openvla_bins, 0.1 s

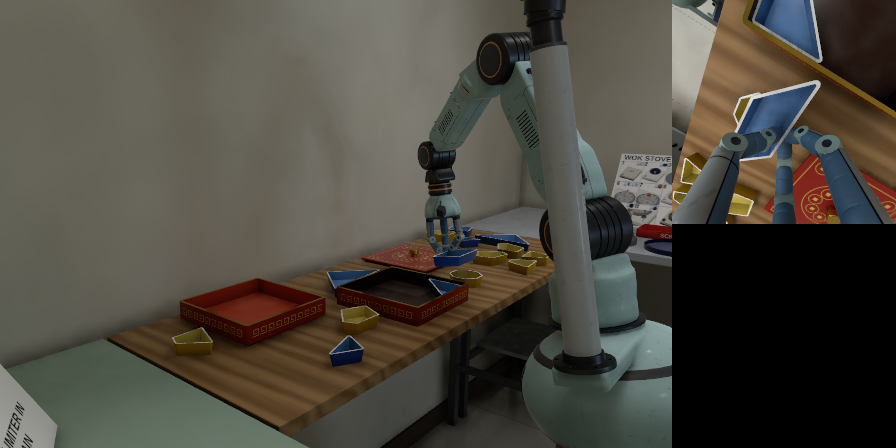R 284 72 1465, 12 99 9, -74 2 67, 0, tips 0 -9 146, 5 4 146, -5 4 145. Base. Camera 447, 0 -98 -20

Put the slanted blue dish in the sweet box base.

119 130 121 128 99 122 35 128 128 128 128 128 128 128 128 128 128 128 128
